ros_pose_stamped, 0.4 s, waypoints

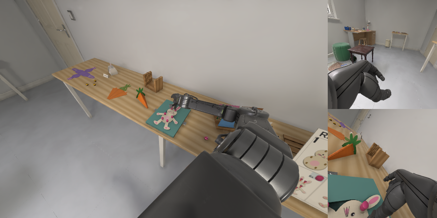R 524 -485 56, 32 -9 -94, 83 -45 32, 61, tips 11 -11 103, 13 89 104, 6 36 62, -8 34 56, -18 33 50. L 376 430 19, 56 -43 -70, -61 -79 -1, 14, tips 12 -20 105, 13 -58 105, 6 -37 62, -8 -34 55, -18 -33 50. Base. Head -40 46. Camera 107 -45 608, 53 -45 -72, -64 -77 0
right_pose: {position: {x: 0.5236, y: -0.4853, z: 0.0565}, orientation: {x: 0.845, y: 0.507, z: 0.114, w: 0.124}}
right_gripper: {position: 0.0609}
right_thumb: {thumb_x: 0.0114, thumb_y: -0.0108, thumb_z: 0.1027}
right_index: {index_x: 0.0132, index_y: 0.0891, index_z: 0.1039}
right_middle: {middle_x: 0.0055, middle_y: 0.0363, middle_z: 0.0618}
right_ring: {ring_x: -0.0085, ring_y: 0.0340, ring_z: 0.0557}
right_little: {little_x: -0.0180, little_y: 0.0329, little_z: 0.0502}
left_pose: {position: {x: 0.3764, y: 0.4298, z: 0.0188}, orientation: {x: 0.874, y: -0.298, z: 0.365, w: 0.121}}
left_gripper: {position: 0.0143}
left_thumb: {thumb_x: 0.0125, thumb_y: -0.0204, thumb_z: 0.1045}
left_index: {index_x: 0.0127, index_y: -0.0579, index_z: 0.1053}
left_middle: {middle_x: 0.0055, middle_y: -0.0367, middle_z: 0.0619}
left_ring: {ring_x: -0.0083, ring_y: -0.0336, ring_z: 0.0554}
left_little: {little_x: -0.0176, little_y: -0.0331, little_z: 0.0501}
base: {forward: 0.0000, left: 0.0000, turn_left: 0.000}
head: {pan: -0.699, tilt: 0.804}

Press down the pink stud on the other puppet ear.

right_pose: {position: {x: 0.5305, y: -0.4907, z: 0.0364}, orientation: {x: 0.844, y: 0.504, z: 0.124, w: 0.134}}
right_gripper: {position: 0.0616}
right_thumb: {thumb_x: 0.0127, thumb_y: -0.0115, thumb_z: 0.1025}
right_index: {index_x: 0.0132, index_y: 0.0892, index_z: 0.1039}
right_middle: {middle_x: 0.0055, middle_y: 0.0369, middle_z: 0.0612}
right_ring: {ring_x: -0.0086, ring_y: 0.0337, ring_z: 0.0550}
right_little: {little_x: -0.0178, little_y: 0.0329, little_z: 0.0503}
left_pose: {position: {x: 0.3788, y: 0.4279, z: 0.0190}, orientation: {x: 0.874, y: -0.301, z: 0.360, w: 0.125}}
left_gripper: {position: 0.0148}
left_thumb: {thumb_x: 0.0127, thumb_y: -0.0202, thumb_z: 0.1045}
left_index: {index_x: 0.0124, index_y: -0.0572, index_z: 0.1052}
left_middle: {middle_x: 0.0055, middle_y: -0.0380, middle_z: 0.0610}
left_ring: {ring_x: -0.0084, ring_y: -0.0342, ring_z: 0.0545}
left_little: {little_x: -0.0175, little_y: -0.0330, little_z: 0.0499}
base: {forward: 0.0003, left: -0.0001, turn_left: 0.000}
head: {pan: -0.698, tilt: 0.804}
